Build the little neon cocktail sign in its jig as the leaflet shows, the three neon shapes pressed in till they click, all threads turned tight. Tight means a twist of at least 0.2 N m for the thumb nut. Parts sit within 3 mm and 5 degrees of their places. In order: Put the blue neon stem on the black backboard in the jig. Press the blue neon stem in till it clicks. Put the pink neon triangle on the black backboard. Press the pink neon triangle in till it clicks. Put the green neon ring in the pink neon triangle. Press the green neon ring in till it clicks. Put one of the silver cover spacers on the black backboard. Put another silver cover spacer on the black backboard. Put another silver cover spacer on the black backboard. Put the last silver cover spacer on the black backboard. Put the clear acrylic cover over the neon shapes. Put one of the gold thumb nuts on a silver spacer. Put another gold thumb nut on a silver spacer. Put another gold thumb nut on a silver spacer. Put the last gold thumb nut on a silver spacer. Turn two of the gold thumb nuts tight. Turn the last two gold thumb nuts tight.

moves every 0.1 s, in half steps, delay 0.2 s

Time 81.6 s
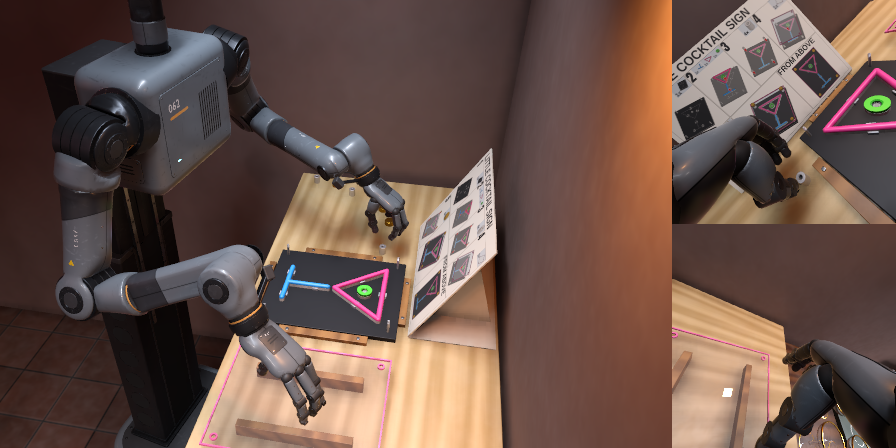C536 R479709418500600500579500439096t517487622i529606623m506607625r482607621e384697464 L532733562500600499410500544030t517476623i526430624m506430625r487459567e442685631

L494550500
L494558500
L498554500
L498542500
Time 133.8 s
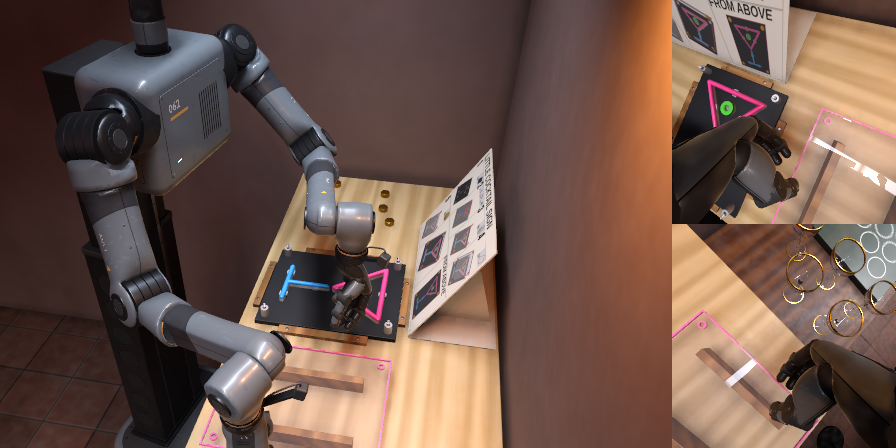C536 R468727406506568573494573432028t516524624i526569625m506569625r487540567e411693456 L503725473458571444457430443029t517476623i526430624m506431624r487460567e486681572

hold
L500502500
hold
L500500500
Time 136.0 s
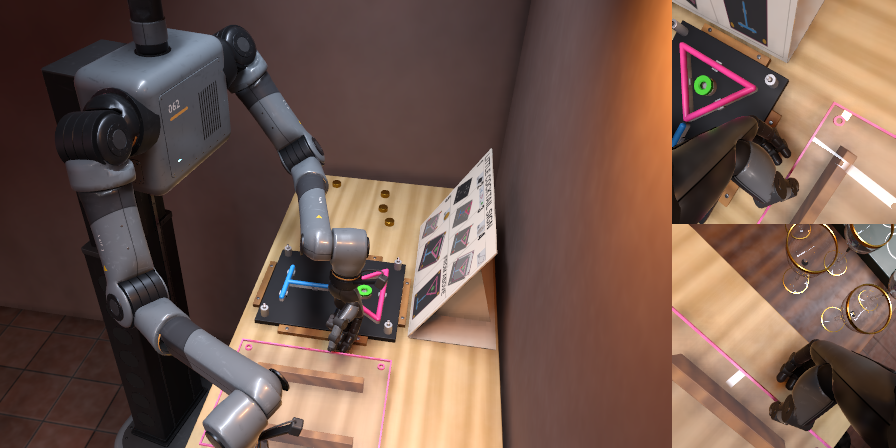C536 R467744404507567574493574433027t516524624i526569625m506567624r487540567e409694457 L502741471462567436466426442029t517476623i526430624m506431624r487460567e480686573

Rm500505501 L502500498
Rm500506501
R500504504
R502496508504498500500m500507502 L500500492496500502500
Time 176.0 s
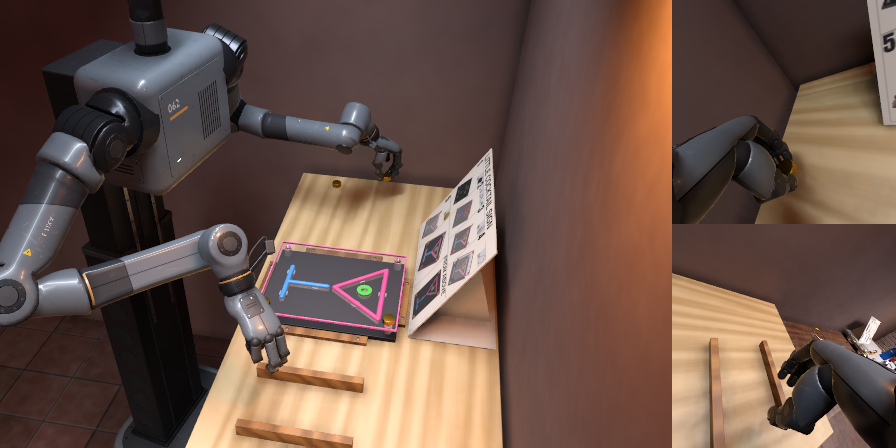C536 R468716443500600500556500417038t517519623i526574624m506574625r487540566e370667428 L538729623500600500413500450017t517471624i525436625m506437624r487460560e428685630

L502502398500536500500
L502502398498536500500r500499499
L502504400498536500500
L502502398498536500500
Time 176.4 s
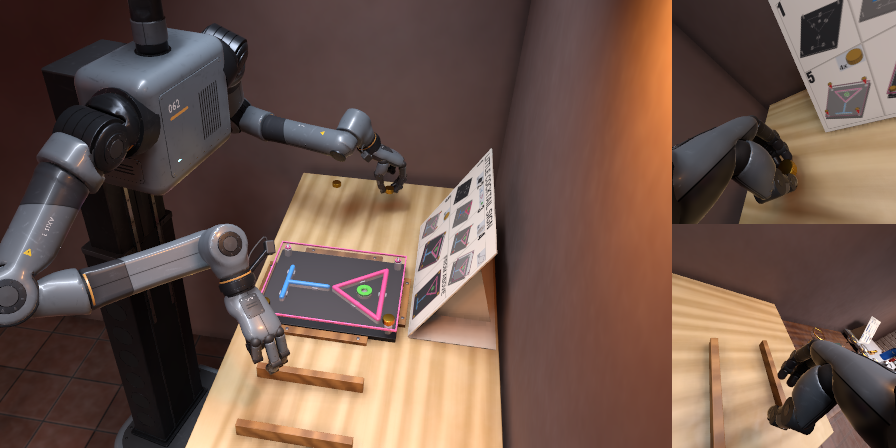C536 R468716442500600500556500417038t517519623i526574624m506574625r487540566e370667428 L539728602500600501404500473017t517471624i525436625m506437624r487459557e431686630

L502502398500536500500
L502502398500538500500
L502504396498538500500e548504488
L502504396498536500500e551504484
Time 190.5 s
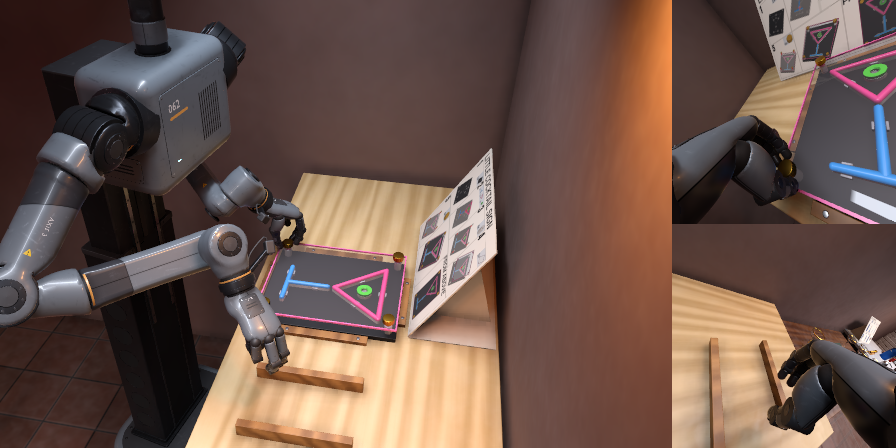C536 R468716442500600501556500417038t517519623i526574624m506574625r487540566e370667428 L471737556500600500417500444028t516476624i526431625m506432625r487458557e393682611

Lr500501505
Lm500501500r500501504
hold
L498500498r500500502
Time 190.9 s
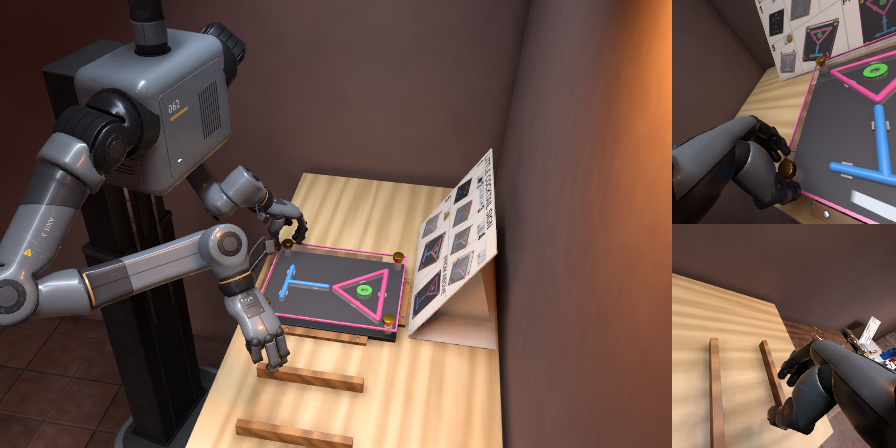C536 R468716442500600501556500417038t517519623i526574624m506574625r487540566e370667428 L471737556500600500417500444039t517481624i526426625m506425625r487459564e393682611

L496496496
L498480498
L500466500
L500474500
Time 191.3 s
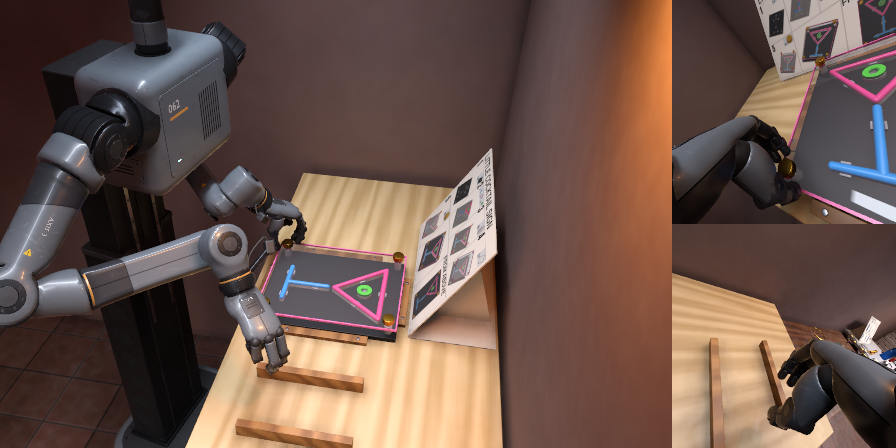C536 R468716442500600500556500417038t517519623i526574624m506574625r487540566e370667428 L470737555500600500417500444038t517481624i526426625m506426625r487459567e393682611

L498490500
hold
hold
hold
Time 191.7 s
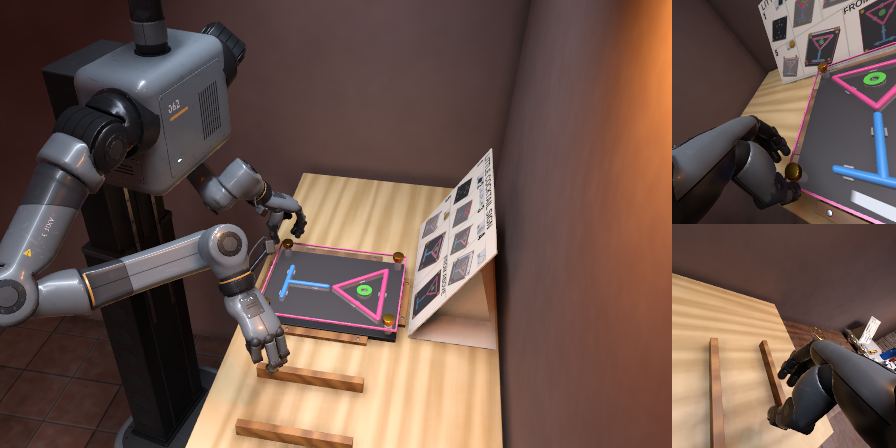C536 R468716442500600501556500417038t517519623i526574624m506574625r487540566e370667428 L470732555500600500417500444038t517481624i526426625m506426625r487459567e392682610

Lt500503500i501495501m500504498
Lt499513501i501485502m500517488
Lt500524500i502478501m500528468
Lt500527498i502475498m500524459
Lt501520497m500512465
hold
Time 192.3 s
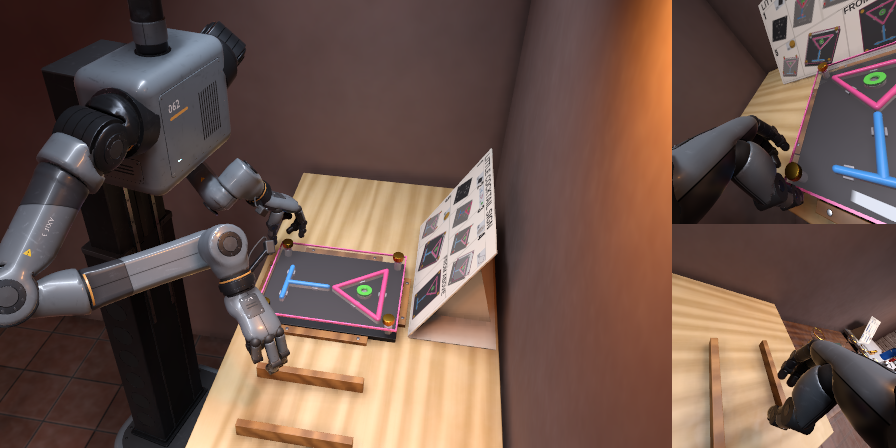C536 R468716442500600501556500417038t517519623i526574624m506574625r487540566e370667428 L470732555500600500417500444048t516493625i527412627m506444611r487459567e392681610

Lt500504499m500500492
hold
Lm500500499
Rt500497501i500504502m500496498
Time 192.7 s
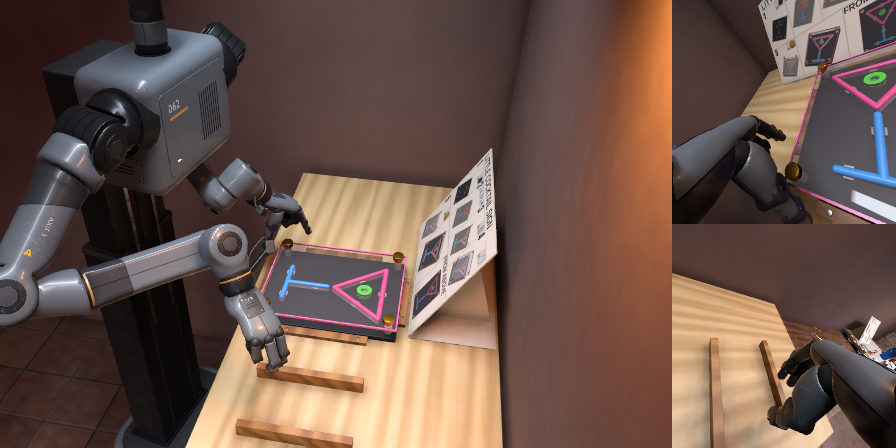C536 R468716442500600501556500417038t517519623i526574624m506574625r487540566e370667428 L470732555500600500417500444071t517513622i529395624m506456575r487459567e392681610

Rt500487502i501515503m500483488
Rt500476500i502521501m500471468
Rt500473498i502524498m500476459
Rt500480497i502517497m500488465
hold
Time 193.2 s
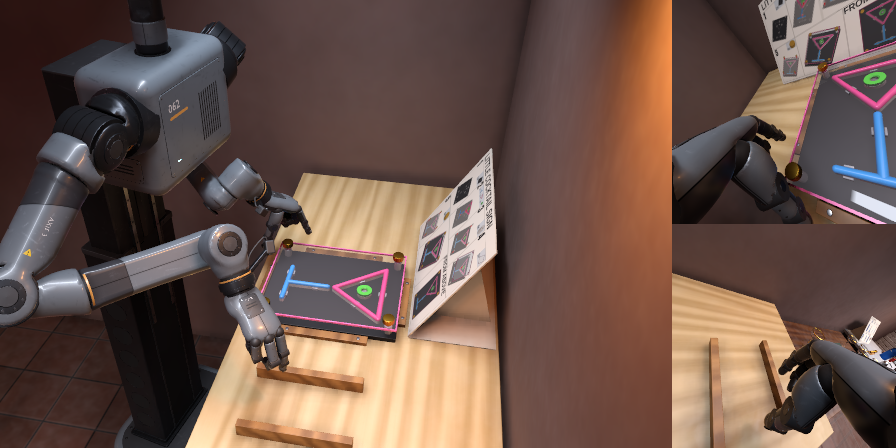C536 R468716442500600501556500417052t517502625i528592627m506550602r487540566e370667428 L470732555500600500417500444071t517513622i529395624m506456575r487459567e392681610

Rm500500493
hold
R500500502498498500500t500502501i499497501m500500499 Lt500497501i500502501
R499504516498486500500t500507502i499492501 L500498502500488500500t500492502i499508501e512510496
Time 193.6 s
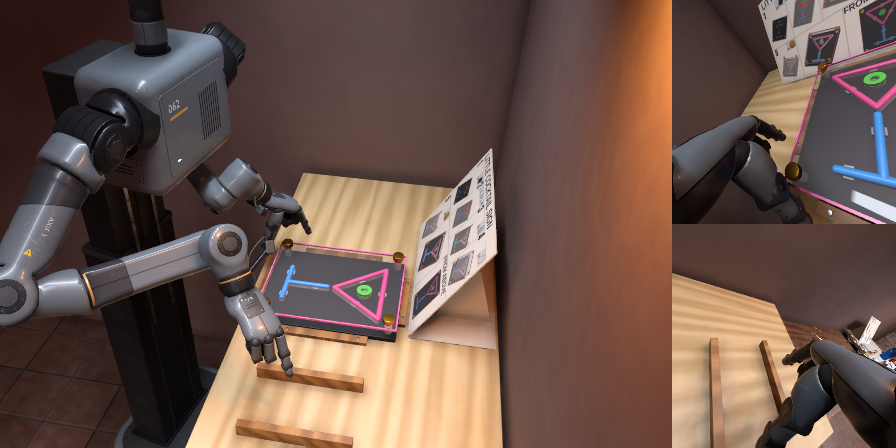C536 R468716442500600500556500417070t517488622i529604624m506544576r487540566e370667428 L470732555500600500417500444071t517513622i529395624m506456575r487459567e392681610

R495508532500472500500t500511502i499489501 L500498502500474500500t500488502i499511501e518518487
R494510540502466500500t500513501i499490500 L498498502500470500500t500489501i499512499
R494510540500464500500 L498498504500472502500t500490497i499511494
R494510540500462500500i499494493 Lt500491492i499512488
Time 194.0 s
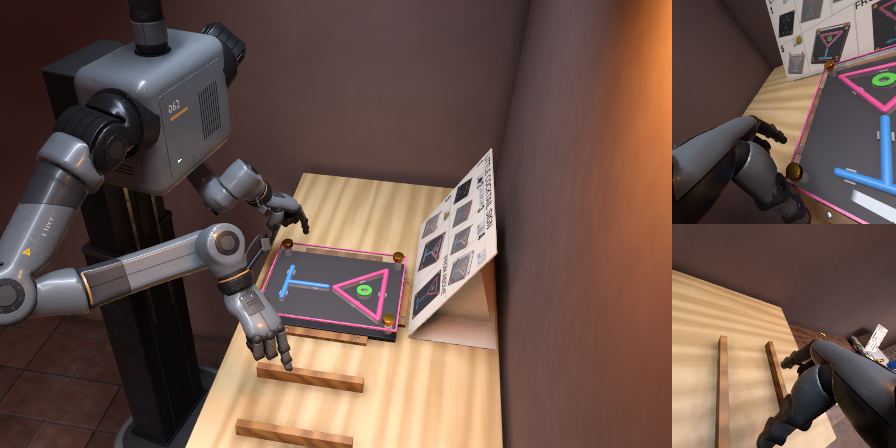C536 R468717446500600500564500423060t517493623i528596627m506544575r487540566e369665427 L470732556500600500423500436059t517505624i528403625m506456575r487459567e394683609

R494512542502462500500i499491488 L500500500502494500500t500489487i499512486
R496510542502464498500t500501496i499489484e496478490 Lt500489486i499510489
R496510544500464498500t500506492i499490489e500478488 L500500500500500500500t500490491i500503495
R496510542500462500500t500512484i500497495e502484492 Lt500496496i500503499
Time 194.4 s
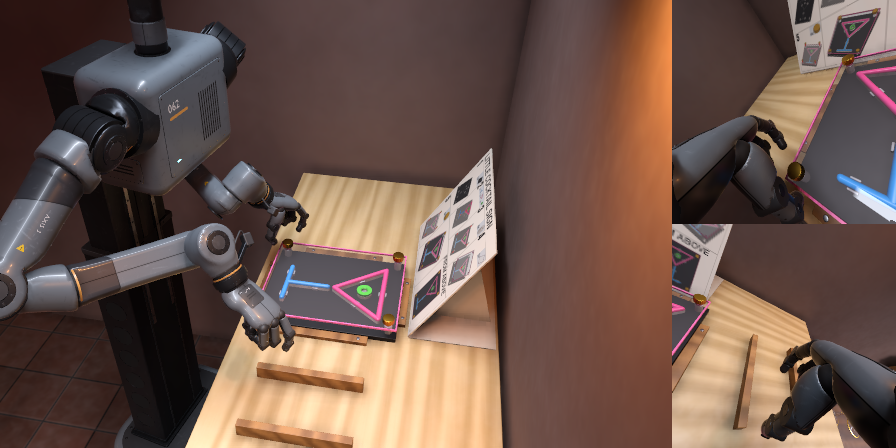C536 R466719455500600500583500444044t517503624i527584620m506544575r487540566e367661426 L470732556500600500432500427037t517491617i527420614m506456575r487459567e393684604

R496510540502462500500t500510486i500497499e500486494 Lt500497499i500501500
R494510540502464500500t500507492i500499500e502486492 Lt500500499i500504499r500500499
R494510542502464500500t500499504i499495499m500500499 Lt500499500i500501500r500501500
R496512542500464500500t500499500i500499500 Lt500499500
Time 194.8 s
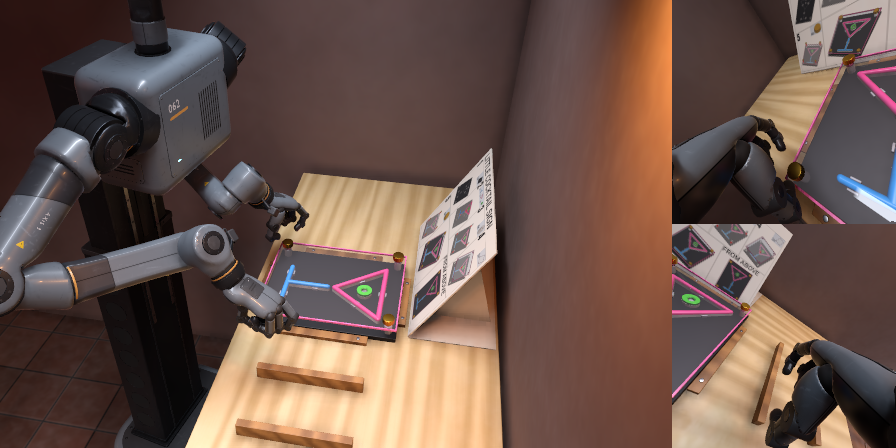C536 R465722464500600500595500469029t517514610i527576609m506544575r487540566e367658424 L470732556500600500432500427026t517483608i527425609m506456575r487459567e393684604

R496512540500464500500t500500499i500499500
R496512540502462500500t501506496i500496498m500500498r500500498 Li500499500
R496510542502462500500t501510497i500491497m500500497r500500497 Lr500499500
R494512542502464500500t500501499i500502501m500500501r500500501
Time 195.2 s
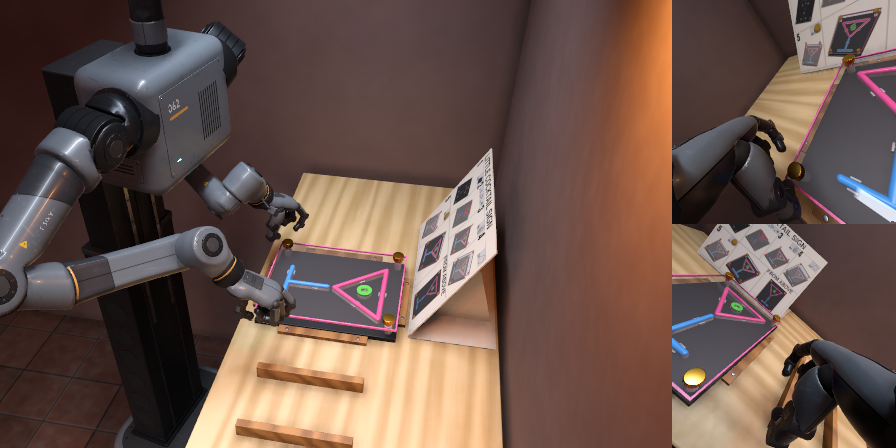C536 R464724473500600499600500495027t517515610i526573609m506544574r487540566e369657422 L470732556500600500432500427024t518482608i526427609m506456575r487460567e393684604

R496512542502464500500t499499500
R496512542500462500500t499497500
R494512542500462500500i500502500
R494512540502464500500
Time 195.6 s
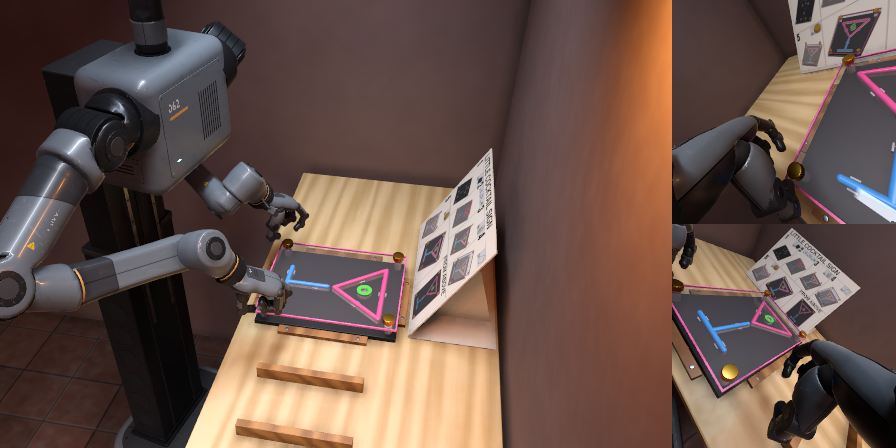C536 R463727482500600500597500523021t518520608i526572609m506544574r487540566e372657421 L470732556500600500432500427024t518481608i526426609m506456575r487459567e393684604

R496512540502464500500
R496512542500464500500
R496512542500464500500
R495510538502466500500
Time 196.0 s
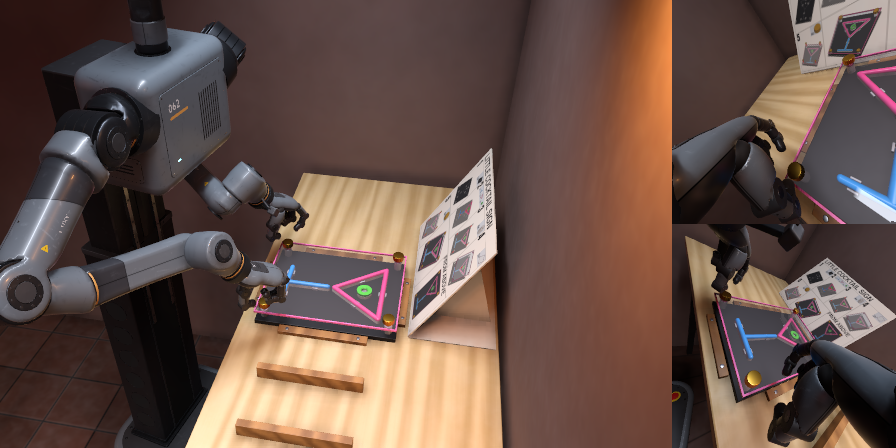C536 R462730491500600500587500549023t517519608i526574609m506544575r487540567e379658419 L470732556500600500432500427024t518481608i526426609m506456575r487459567e393684604

R495508530502472500500
R497506518500484500500
R498502506500494500500
hold
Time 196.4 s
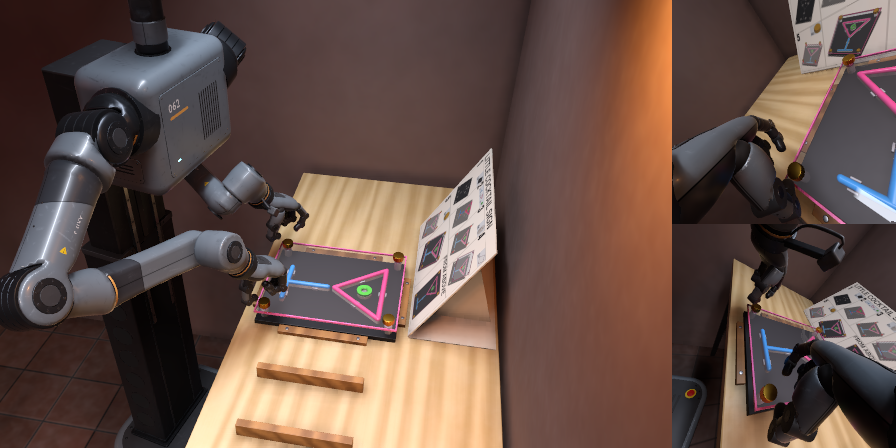C536 R462732499500600500573500569023t517519608i526574609m506544575r487540567e387659419 L470732556500600500432500427024t518481608i526426609m506456575r487459567e393684604

hold
hold
R500518500 L500518500
R498536502e502514506 L502534500
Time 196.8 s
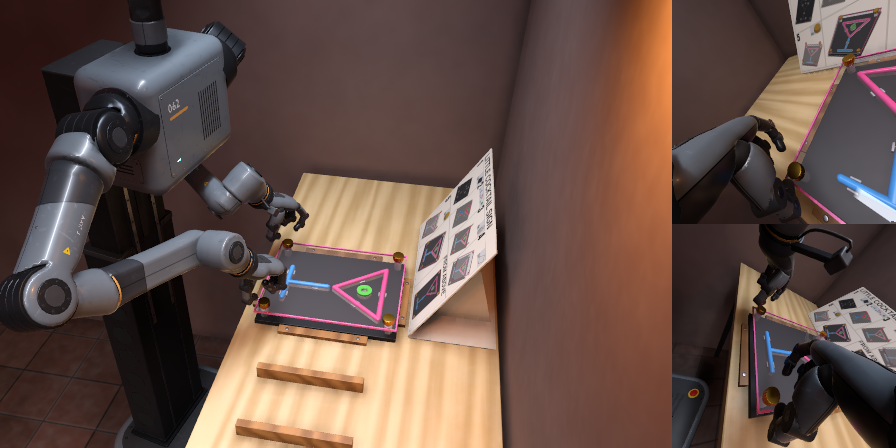C536 R461732500500600500571500571023t517519608i526574609m506544575r487540567e388659418 L470732556500600500432500427024t518481608i526426609m506456575r487459567e393684604

R496542502 L502538500e512506510
R500538500 L500536500e521508519
R500532500 L500530502e523508519
R500524502 L500522502e519508515
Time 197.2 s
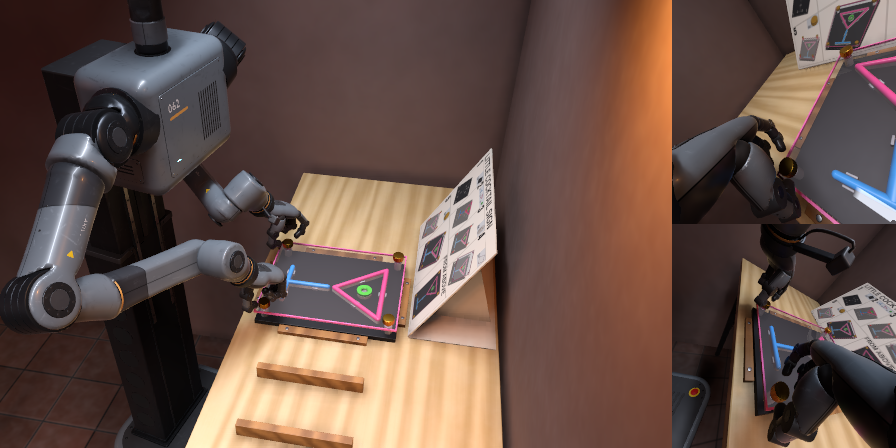C536 R461739500500600500571500571023t517519608i526574609m506544575r487540567e388662420 L470738556500600500432500427024t518481608i526426609m506456575r487459567e394685605

L500512500e510504510
R498506498
Ri500501501
Rt500499501 L500500500
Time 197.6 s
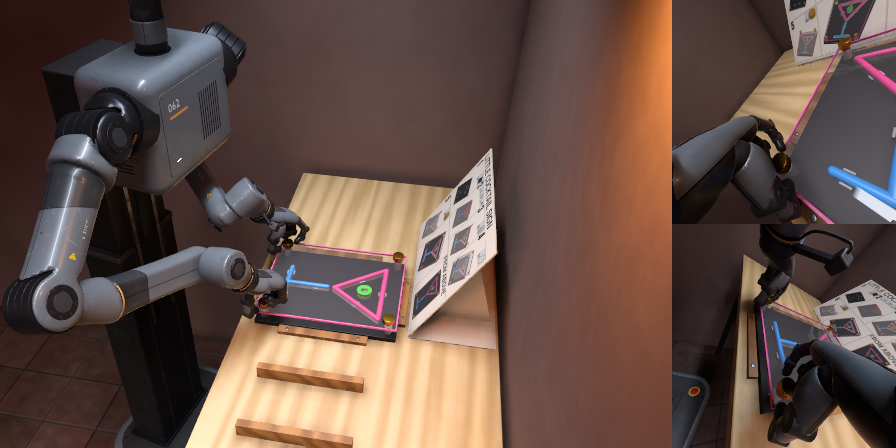C536 R461743500500600500571500571023t517519607i526573608m506544575r487540567e388664421 L470742556500600500432500427024t518481608i526426609m506456575r487459567e398686608

hold
L500504500
Ri500502501 L500508500
hold
Rt501498501 Li500500501
hold
Rm500499500
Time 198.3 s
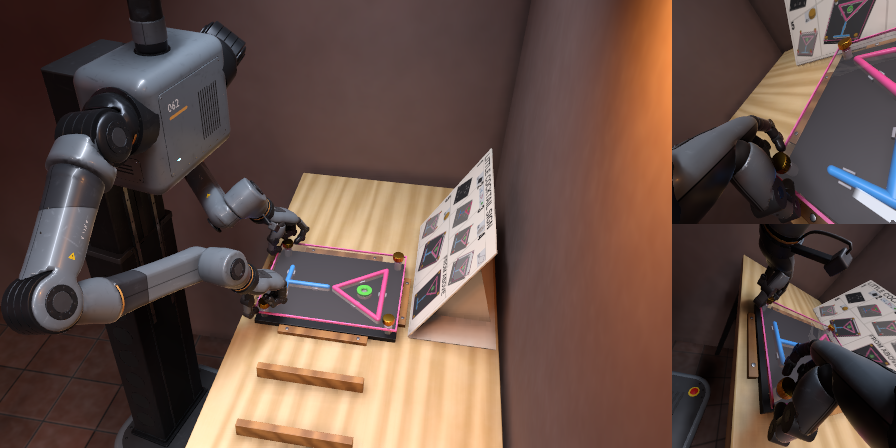C536 R461743500501600500571500571023t517519607i526574608m506544575r487540567e388664421 L470743556500600500432500427024t517481607i526426608m506456575r487459567e398686608

hold
R500500498 L500502500i500500502
R500496498t500501501i500499501 L500496500t500497500i500502501
R498496500t500502500i500498500m500501500 L500496502i500502500
Rt500508498i499492497m500500498r500500497 Lt500493499i499507498m500500497r500500497
Rt501513496i499487495m500500497 L500500502t500489497i499510496
R500500500500508500500t499500500i500499500m500500501r500500501 L500502502500508500500t500501500i500501500m500500501r500500501
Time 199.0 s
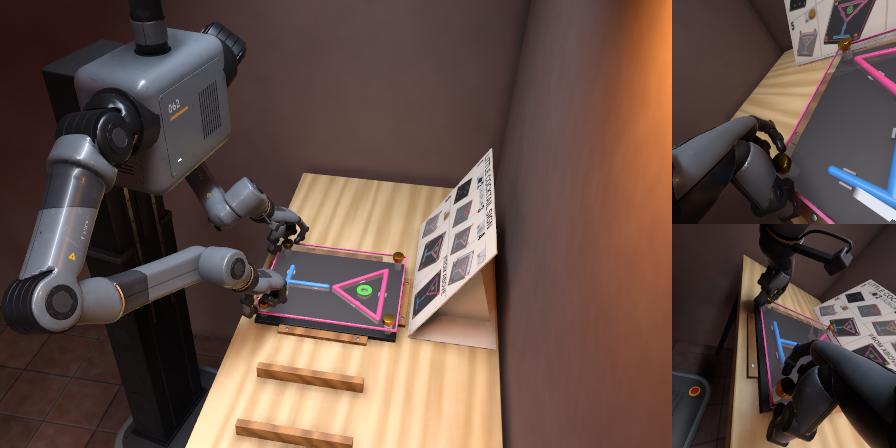C536 R461742500500600500571500571022t518519608i526573609m506543575r487540567e388664421 L470742556500600500432500427021t517480608i526427609m506456575r487459567e398686608

R500502500500544500500t499502501i500503502r500500502e451536532 L502502502500544500500t500498501i500500502
R498502500500582500500t499495502i500500502m500500502 L502500502500584500500t500504501i500500501m500500502r500500502
R496498502500604500500t500503499i499492498m500500498r500500498 L500500504498604500500t500496499i499507498m500500498r500500498e563450638
R498496500498612500500t501509497i499486495m500500497r500500497 L500500504498610500500t501490496i499513494m500500497r500500497
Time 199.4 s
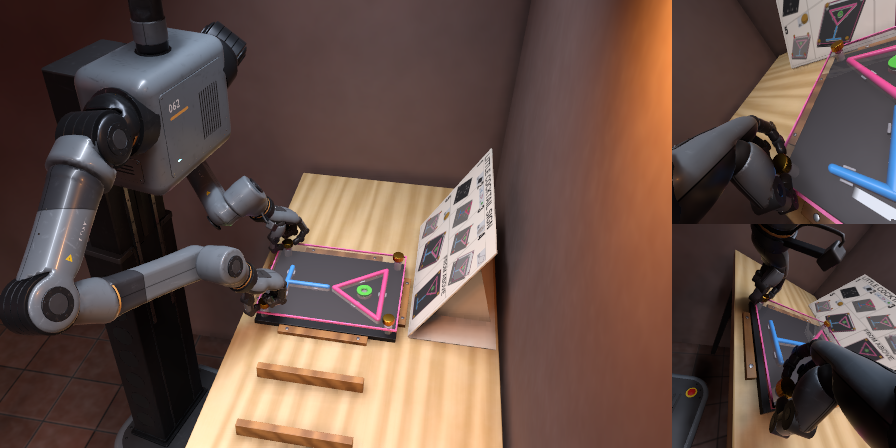C536 R461743500500600500579500561014t517525607i526568608m506543575r487540566e383667423 L471742556500600500423500436015t517475607i526432608m506456575r487460566e399685613

R500500498498614500500t500503500i500501500m500500501r500500501e430578645 L504500502498614500500t501488496i499513495m500500497r500500497e603424626
R500500498498614500500t500498501i500501501m500500502r500500502 L506500500498612500500t501489496m500500497r500500497
R498500496498614500500t501503500i500496499m500501500r500500501e482556655 L504500498498612500500t501489497i499511496m500500497r500500497e633406587
R498500500498614500500t502509497i499489496m500500497r500500497 L504500498498612500500m500500497r500500497
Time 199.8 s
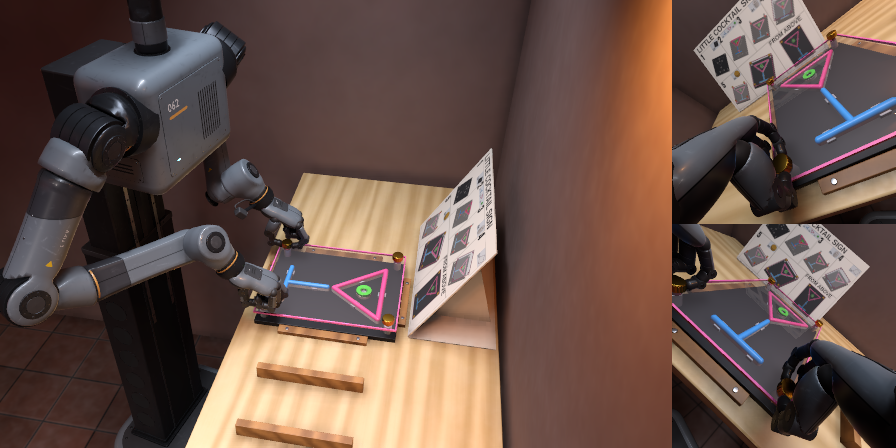C536 R460742500499600501599501486009t517528607i526564608m506543573r487540565e364684449 L471742556500600501401500511010t518472606i525437607m506456572r487459564e416673641

R500500504498610500500t502513495i499487494e526534643 L504500500498610502500t502489496i499511495m500500497r500500497
R500498504498604500500t501510496i499490495m500500498e545524620 L502500500498606502500t502491497i499509496
R500498504498572500500t501504499i500497499m500501500r500500501 L504500500498572502500t501496499i500504499m500501500r500499500
Rt501499500i500501500m500500502r500500502 L504500500498530500500t500501500i500500499m500500502r500500502
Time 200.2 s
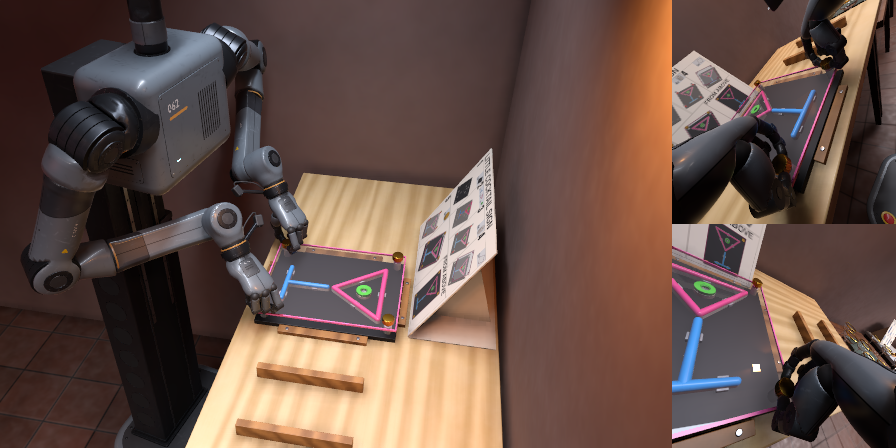C536 R459743500500600501557501418008t516528607i525563608m506544572r487540564e364694481 L471742556500600501441500580009t517472607i525437608m506456569r487459560e445655654

R500498500500506500500t502498500i500502500m500500502 L500500500500506500500t499502500i500499500
Rt501497501i500502500 Lt499502500i500499499
Rt501497501i500502500 Lt500503501i500499500
R502500500t500497501i500503500 Lt500503500i500498500
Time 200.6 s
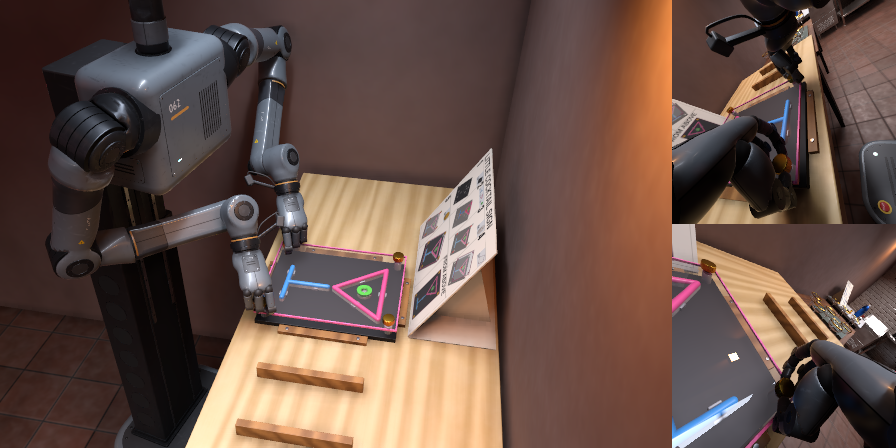C536 R459742500500600500528500404011t516527607i526565609m506544573r487540565e368695491 L472742556500600500469500595011t517473607i526435608m506456569r487459561e457647654

Rt500498500 Li500497500
Rt500499499i500502500m500500501r500500501 L500500500t500501499
R498500500500498500500t501500499i500502500 L500500500500498500500m500500501r500500501
R500500500500466500500 L500500498500466500500i500499500m500500503r500500503
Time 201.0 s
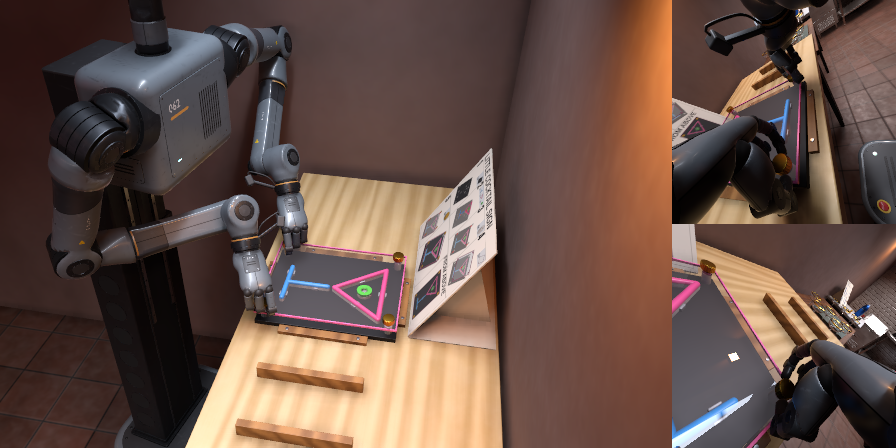C536 R459742500500600500528500404016t516524608i526568608m506544573r487540565e368695491 L472742556500600500469500595015t516476607i526433608m506456570r487459562e458647654

R502500502500422500500e474490403 L500500500500424500500t501500501i500499501m500500504r500500504e398556502
R500500500500398500500 L498500502500396500500i500499501
R498500500500390500500e482466353 L496498502502388498500i500499501m500500502e352588464
R500500500502388498500 L496498502502386498500
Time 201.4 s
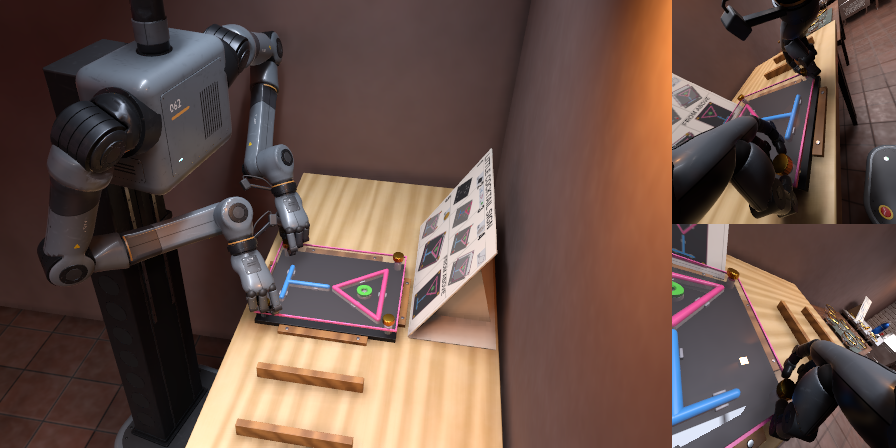C536 R460742501500600500561500421017t517523607i526570609m506544574r487540566e364693475 L472742556499600500437500578016t517477607i526431608m506456573r487459565e440657653

R504500498502388500500e518440345 L498500502502386498500e367590413
R504500498502386500500 L498502502502386500500r500500501
R502500498502386500500t500501500i500499500 L498500498502388500500t500499500i500501500m500500501
R500500500502390500500t500505500i500495500e591410372 L496500498502390500500t500495500i500505500e418564359
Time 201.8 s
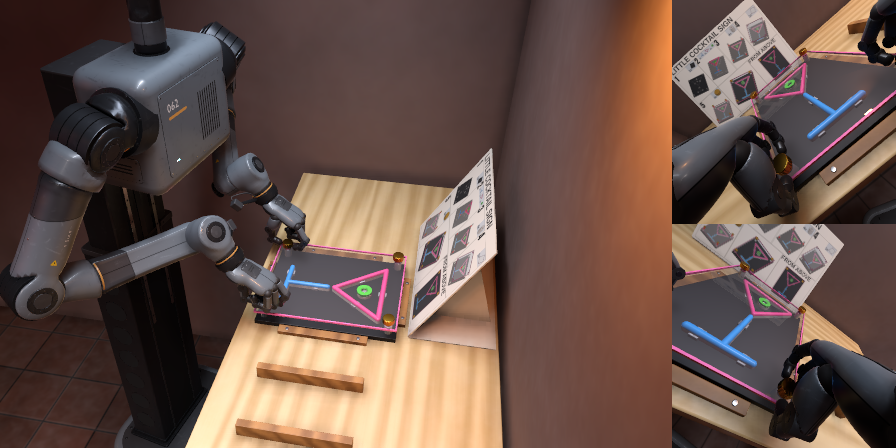C536 R460742500500600500598500480017t517523607i526570609m506544574r487540566e365685451 L471742557500600499401500516017t517477608i526431609m506456574r487459566e418671643

R500500498502394500500 L496498498504392500500
R502500496502422500500i500496500e583430433 L498498498502420500500i500505500
R504498496502464500500i500497500e533470475 L500500498502462500500t500502500i500501500
R500498502502516502500t500497500i500499500 L500500504502516500500t501497498i500505497m500500498r500500499
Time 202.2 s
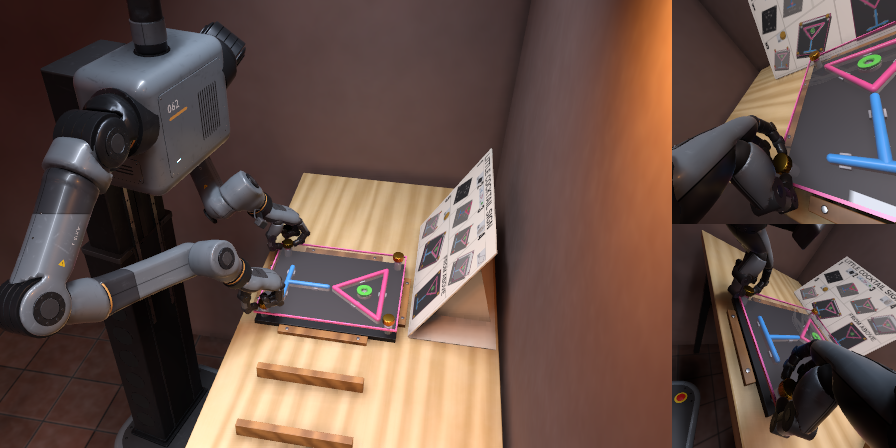C536 R460743500500600499581500558011t517527607i526566609m506544574r487540566e383668424 L470742557500600499420500440012t517473608i526434609m506456575r487459566e399684615

R498498504502564502500t500502499i499494498m500500499r500500499 L500500504500564500500t501492496i499509495m500500497r500500497e531480589
R498500504500594500500t501509496i499490495m500500497r500500497 L500500504498594500500t501487495i499511494
R498500500498608500500t501512496i499488494 L502500502498608500500m500500497r500500497
R500500500498612500500m500500497r500500497 L502500502500612500500t501487496i499512496m500500497r500500497e593432632
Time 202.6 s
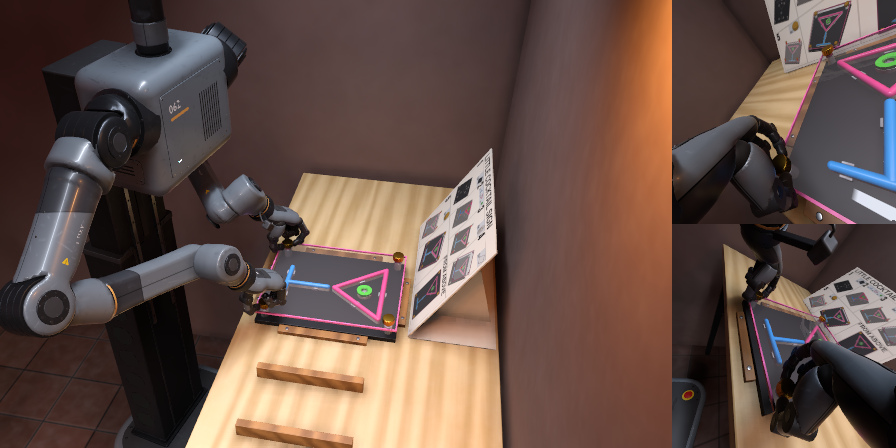C536 R461742500499600501585500553011t517526607i526565609m506544574r487540566e380670426 L471742556500600500417500444010t518473607i525437608m506456573r487459565e400684617

R502498500498614500500t502511496i499488494m500500497r500500497 L504498502498612500500t501488496i499511496m500500497
R502498498498614500500i499488495m500500497e470556661 L506498502498612500500m500500497r500500497
R500498500498614500500t502510497i499490496m500500497r500500497 L506500502498614500500t501490496i499509496m500500497r500500497
R502498500498612500500t502508497m500500497e520534651 L506500500498612500500t501492497i499508497m500500497e652406552
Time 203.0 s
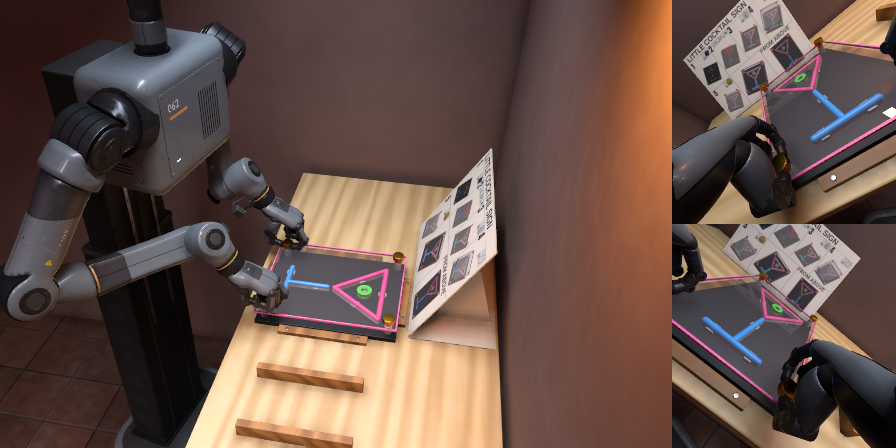C536 R460743501499600501597501476007t516529607i525563608m506544570r487540562e361686457 L471742556500600501402500521008t517471607i525438608m506456570r487459562e419671643

R502500502498608502500t502507497i499492496m500500497r500501497e543526626 L506500500498608502500t501493497i499507497m500500497r500499497
R500498502498590502500t502505498i500495498m500500499r500500499 L506500500500592502500t501496498i500504498m500500499r500500499
R500498502500550500500t500501500i500499500m500500501r500500501 L508500502500550502500t500499500i500501500m500500501r500500501
R500500500500498500500t500499500i500501500m500500502 L504500500498500502500t500501500i500499500m500500502
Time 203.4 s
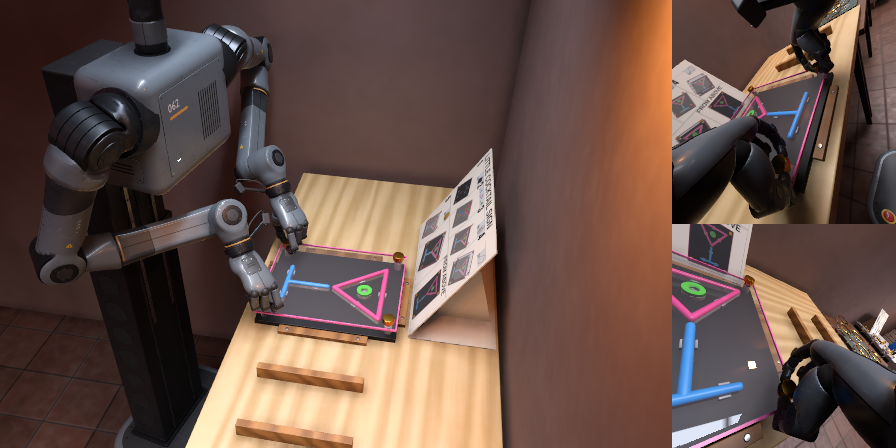C536 R460743501500600500548500412008t516529607i525563609m506544567r487541559e365694488 L471742556501600500449500586009t517472607i525438608m506456566r487459558e449652654

R498500498500440500500i500501500e477498423 L502500498500444500500t499501500i500499500e434538505
R498500496500402500500t500498500i500502500 L500500500500404500500t499502500i500499500
R498500496500390500500t500497500i500502500 L500500502500388500500t499503500i500498500e357586478
R500500496500386498500t500495501i500505499m500500502r500500502 L498500502502386500500t500505500i500496500
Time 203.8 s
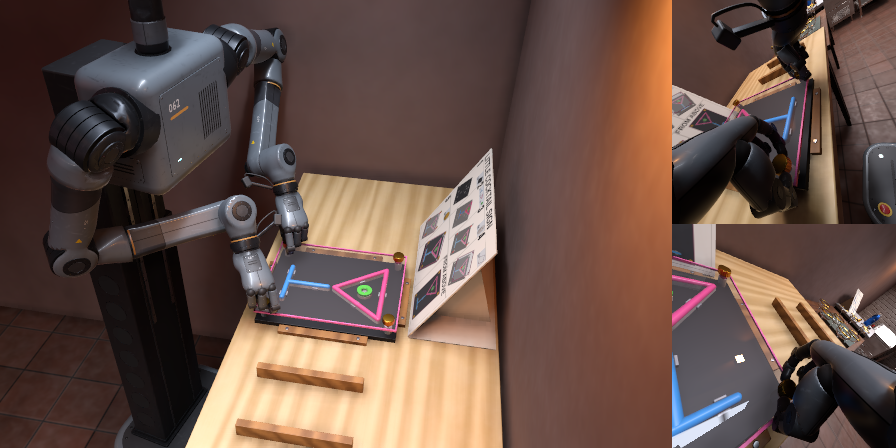C536 R460742501500600500545500411010t516528608i526564609m506544568r487541560e366694488 L472742556500600500453500588011t517473608i526436609m506456567r487459559e452651654

R500500498502386498500t501496500m500500504r500500504e506448340 L498500500502386498500e363594425
R500500500502386500500t501498500i500503500m500500505r500500505 L496500500502386498500t500501500
R502500500502386500500m500500504r500500504 L496500500502386500500i500498500m500500502r500500502e389582380
R502500500502388500500t501505500i500496500m500500503r500500503 L498500500502388500500t501495500i500504500m500500508r500501507
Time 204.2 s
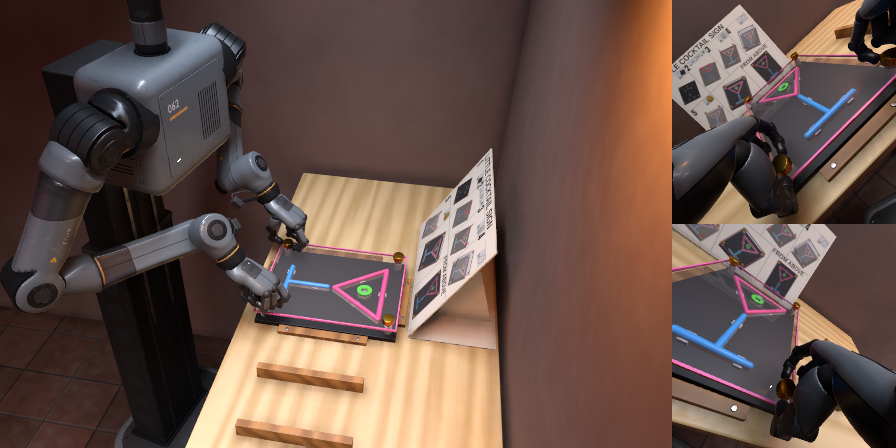C536 R460743500500600499596500472017t516523608i526569609m506544570r487541562e362687457 L471742556499600499403500525017t517478608i526432609m506456567r487459559e422669646

R502498498502392500500t500505500i499495500m500500502e605410374 L498498498502392500500t501495500r500501507
R502498498502406500500 L496498498502406500500i500505500m500500505
R502498496502444502500i500496500 L498500498502442502500t500497500i500499500
R498498498502490502500t500502500i500500499e521480485 L498500500502488502500i500499500e501506484
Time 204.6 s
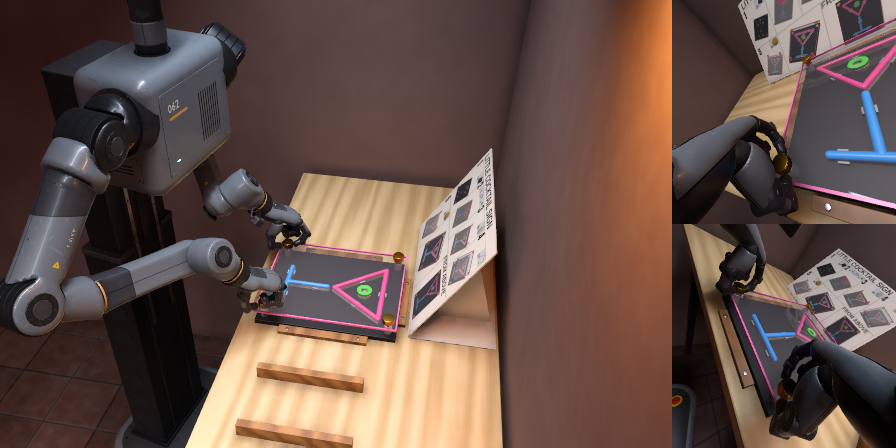C536 R460743500500600499586500551013t517526608i526567609m506544574r487540566e378671428 L471742557500600499415500447013t517475608i526434609m506456574r487460565e402684619

R496500504502544502500 L498500502502544500500t500502500i500501500
R496500504502584500500t501500499i500497499e405570576 L500500504500586498500t501497498i500507497m500500498r500500499
R496498502500606500500t501505497i499492497m500500498r500500498 L502500504498606500500t501492496i499512495m500500497r500500497
R498498502500612500500t502510495i499488495m500500497r500500497e409584634 L502500502498612500500t501488495i499513493e587434635
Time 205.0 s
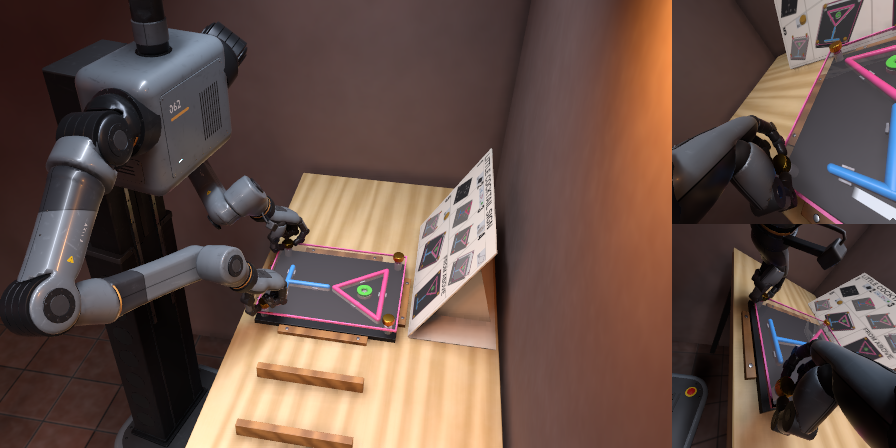C536 R461743500500600500580501560011t517528608i526566609m506544575r487540567e383668424 L471742556500600501422500438012t517473608i526433609m506456575r487460567e401685615

R500500500498614500500t501512496i499487494 L504500500498612500500i499512494m500500497r500500497
R502498500498614500500t502512496i499487494m500500497r500500497e460566654 L504500498498612500500t501488496i499513495m500500497r500500497e620410605
R500498500498614500500i499488495m500500497r500500497 L504498498498614500500i499512495m500500497r500500497
R500498500498612500500t502511496i499489495m500500497e508542652 L504498500498612502500t502489496m500500497r500500497
